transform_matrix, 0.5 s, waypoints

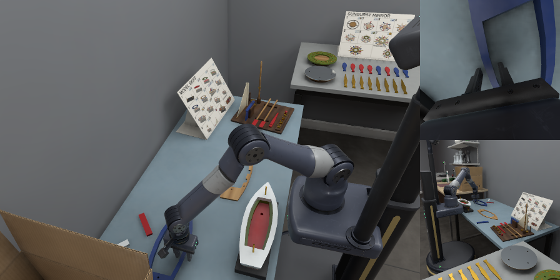R 527 296 753, 0 0 -100, 100 -6 0, 37. Base. Camera 237 832 1788, 23 -74 -64, -97 -26 -4
matrix: 0.062 0.998 0.000 0.527 0.998 -0.062 -0.002 0.296 -0.002 0.000 -1.000 0.753; gripper: 0.037
base: 0.000 0.000 0.000

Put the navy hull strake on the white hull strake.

matrix: 0.062 0.998 0.001 0.527 0.998 -0.062 -0.002 0.296 -0.002 0.001 -1.000 0.754; gripper: 0.000
